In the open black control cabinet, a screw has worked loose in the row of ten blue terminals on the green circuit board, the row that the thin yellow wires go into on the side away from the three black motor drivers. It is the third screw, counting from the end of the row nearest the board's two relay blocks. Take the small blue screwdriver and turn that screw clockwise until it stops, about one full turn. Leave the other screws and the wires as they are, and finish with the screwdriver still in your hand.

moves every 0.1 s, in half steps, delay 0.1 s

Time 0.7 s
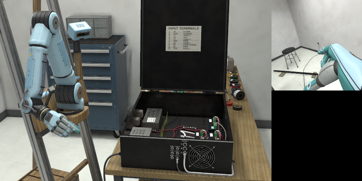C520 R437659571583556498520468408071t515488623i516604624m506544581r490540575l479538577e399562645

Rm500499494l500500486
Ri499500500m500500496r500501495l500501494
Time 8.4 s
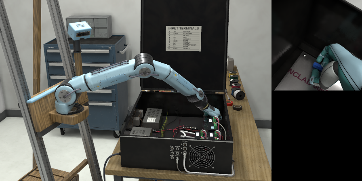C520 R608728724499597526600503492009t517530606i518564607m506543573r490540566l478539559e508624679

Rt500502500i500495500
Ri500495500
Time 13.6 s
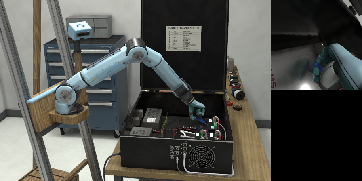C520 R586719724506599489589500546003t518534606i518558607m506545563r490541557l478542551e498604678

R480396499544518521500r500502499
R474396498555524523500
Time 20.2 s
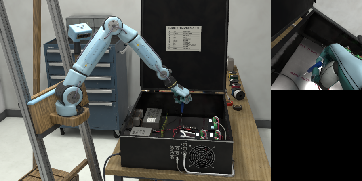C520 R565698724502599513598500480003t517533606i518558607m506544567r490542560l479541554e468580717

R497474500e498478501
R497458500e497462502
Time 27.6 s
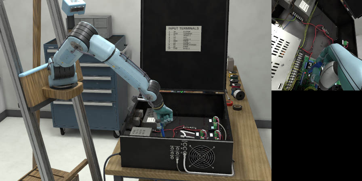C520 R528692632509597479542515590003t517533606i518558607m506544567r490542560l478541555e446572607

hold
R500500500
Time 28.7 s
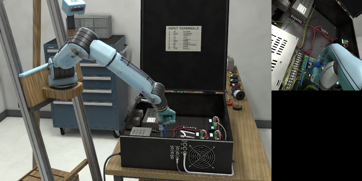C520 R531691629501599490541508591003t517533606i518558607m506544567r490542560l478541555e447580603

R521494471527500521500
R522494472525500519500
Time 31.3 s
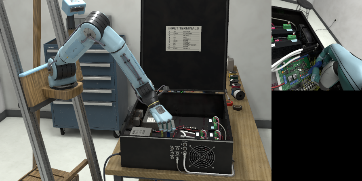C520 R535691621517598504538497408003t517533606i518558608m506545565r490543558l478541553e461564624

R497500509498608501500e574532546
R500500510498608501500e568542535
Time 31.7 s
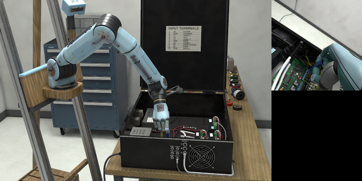C520 R534691621516598492475496403003t517533606i518558608m506545565r490543558l478541553e472570630

R502500510501608502500e555560515
R505500511500606500500e548562510
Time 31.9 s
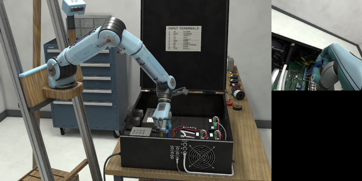C520 R534691622512599488446496416003t517533606i518558608m506545565r490543558l478541553e476574632

R504500509500608500500
R504500509500608500500
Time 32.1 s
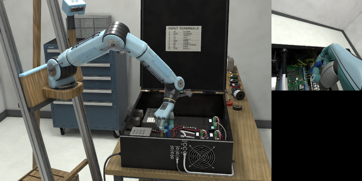C520 R534691622508598484422496437003t517533606i519558608m506545565r490543558l478541553e480580632

R505500507500608500500
R503500505500606500500
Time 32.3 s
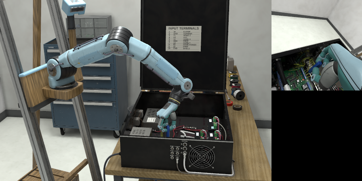C520 R534691623502598483406496465003t517533606i519558608m506545565r490543558l478541553e483585632

R504500502502606499500
R504500502502606499500
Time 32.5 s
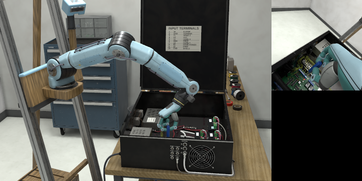C520 R534691623497598483400496496003t517533606i519558608m506545565r490543558l478541553e484590631

R503500500502608499500
R503500500500608500500
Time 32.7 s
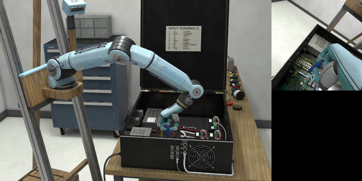C520 R534691623491598485404496528003t517533606i519558608m506545565r490543558l478541553e484594628

R504500499499606498500e467550435
R504500499499606498500e444556412
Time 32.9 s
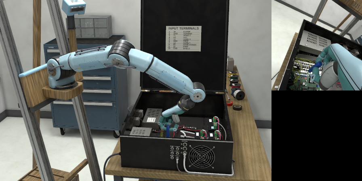C520 R534691623488598487413496550003t517533606i519558608m506545565r490543558l478541553e484596626

R503500498500608497500e424562395
R502500496500608497500e404560391
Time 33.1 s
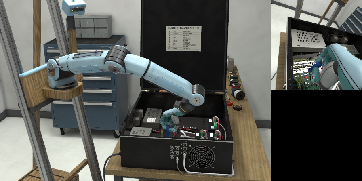C520 R535691624484598492439497579003t517533606i519558608m506545565r490543558l478541553e477603616

R502500496500608497500
R500500497500608497500
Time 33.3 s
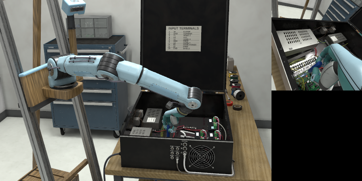C520 R535691624483598496460497591003t517533606i519558608m506545565r490543558l478541553e473605611

R500500497500608497500
R499498496500608497500
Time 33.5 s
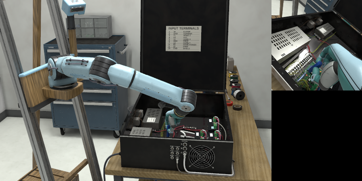C520 R535691624482598501490497599003t517533606i519558608m506545565r490543558l478541553e465607604

R499498496500608497500e364538417
R499498496499608498500e355556418
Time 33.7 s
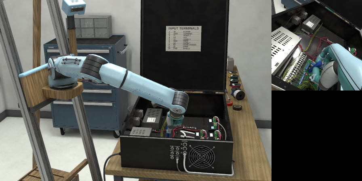C520 R535691623484598508529497596003t517533606i519558608m506545565r490543558l478541553e452604596

R499498496499600496500e367544435
R500496497499588496500e404500464
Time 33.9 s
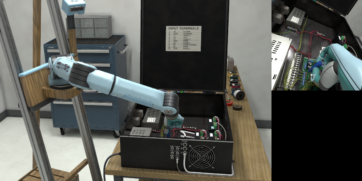C520 R535691623487598512557498582003t517533606i519558608m506545565r490543558l478541553e440610590

R500498500499568496500
R498496501498548497500
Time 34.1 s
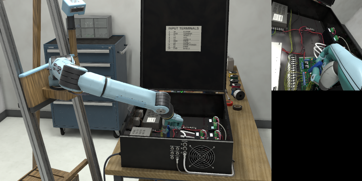C520 R535691623490598515574497567003t517533606i519558608m506545565r490543558l478541553e433608588

R498498501498528497500t501502499m500500499
hold
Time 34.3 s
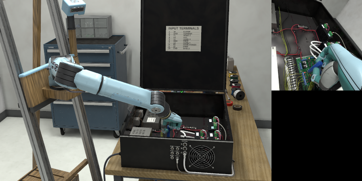C520 R535691623492599515581497559003t516533606i519559608m506545565r490543558l478541553e431605588

hold
hold
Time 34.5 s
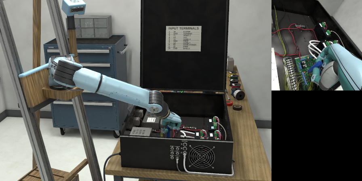C520 R535691623493599515582497557003t516533606i519559608m506545564r490543558l478541553e431604588

hold
R500496503500488500500
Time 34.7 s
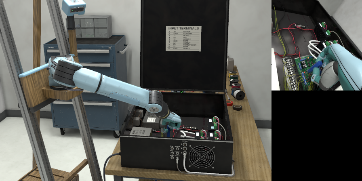C520 R535691623493599515582497557003t516533606i519559608m506545564r490543558l478541553e431604588

R500494503500478500500
R501490504500472500500
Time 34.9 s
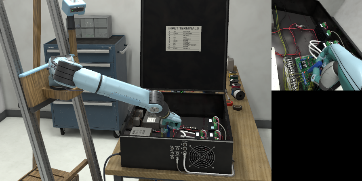C520 R535691623492599515578497562003t517533606i518559608m506545564r490543558l478541553e432606588

R501486504500472500500
R500478503500478500500
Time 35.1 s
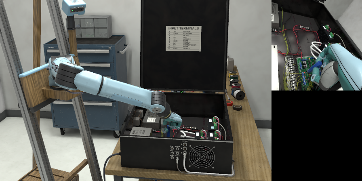C520 R535690623491599514573497568003t518533606i518558608m506545564r490543558l478541553e433608588

R500472503500486500500
R498460501500492500500
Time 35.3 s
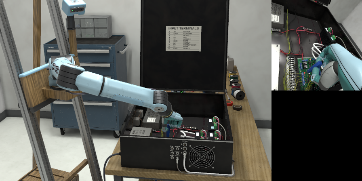C520 R535688623491599514569496572003t518533606i518558608m506545564r490543558l478541553e434608588

R498450501
R498442501
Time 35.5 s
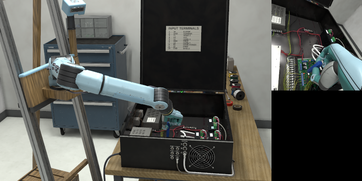C520 R535684623490599514568497573003t518533606i518558608m506545564r490543558l478541553e433607588

R500440503
R500444503
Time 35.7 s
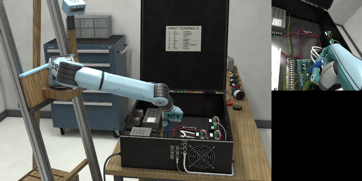C520 R535679623490599514568497573003t518533606i518558608m506545564r490543558l478541553e433604588

R500454503
R500470503
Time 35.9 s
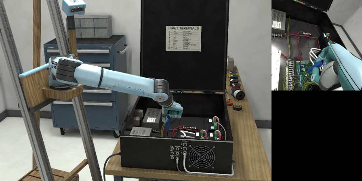C520 R535675623490599514568497573003t518533606i518558608m506545564r490543558l478541553e432601589

hold
hold
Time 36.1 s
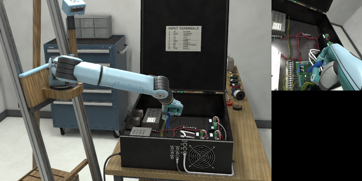C520 R536674623490599514568497573003t518533606i518558608m506545564r490543558l478541553e432600589

hold
hold
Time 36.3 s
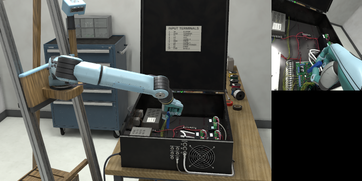C520 R536673623490599514568497573003t518533606i518558608m506545564r490543558l478541553e432600589

hold
hold
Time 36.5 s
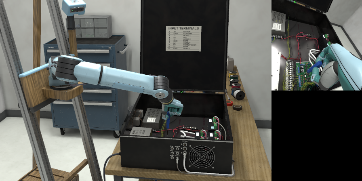C520 R536673623490599514568497573003t518533606i518558608m506545564r490543558l478541553e432600589

hold
hold
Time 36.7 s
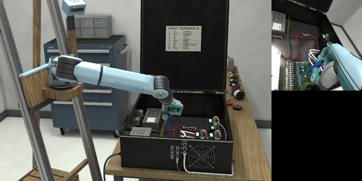C520 R536674623490599514568497573003t518533606i518558608m506545564r490543558l478541553e432600589

hold
hold
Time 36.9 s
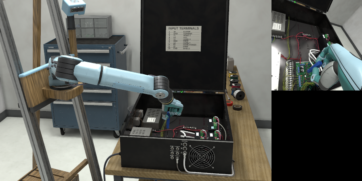C520 R536674623490599514568497573003t518533606i518558608m506545564r490543558l478541553e432600589

hold
hold
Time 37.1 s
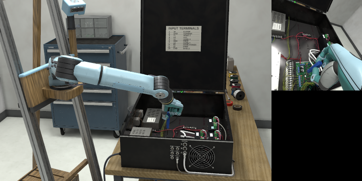C520 R536674623490599514568497573003t518533606i518558608m506545564r490543558l478541553e432600589

hold
hold
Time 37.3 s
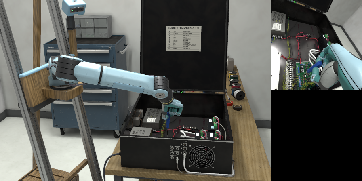C520 R536674623490599514568497573003t518533606i518558608m506545564r490543558l478541553e432600589

hold
hold
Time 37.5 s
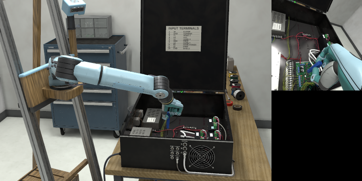C520 R536674623490599514568497573003t518533606i518558608m506545564r490543558l478541553e432600589

done
